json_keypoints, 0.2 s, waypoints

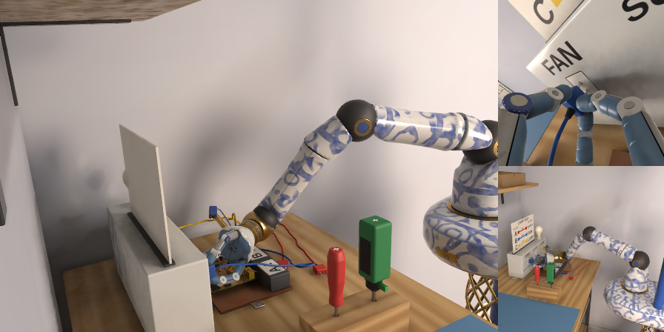R 762 -87 102, 82 57 -4, 16 -29 -94, 13, tips 0 -20 147, 3 2 139, -14 15 146. Base. Camera 1015 659 520, -42 -87 -26, -89 45 -6
{"arm": {"points": [663.2, -154.8, 105.9, 759.5, -82.2, 117.3, 764.7, -91.8, 86.0], "thumb": [0.0, -20.4, 146.7], "index": [2.6, 1.7, 139.1], "middle": [-14.0, 14.8, 145.8]}, "base": [0.0, 0.0, 0.000]}

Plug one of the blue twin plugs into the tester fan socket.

{"arm": {"points": [665.0, -154.7, 105.5, 762.1, -83.6, 110.8, 765.3, -89.4, 91.8], "thumb": [-1.0, -0.4, 136.7], "index": [-2.4, -1.3, 135.1], "middle": [5.0, -5.2, 131.8]}, "base": [0.1, 0.0, 0.000]}
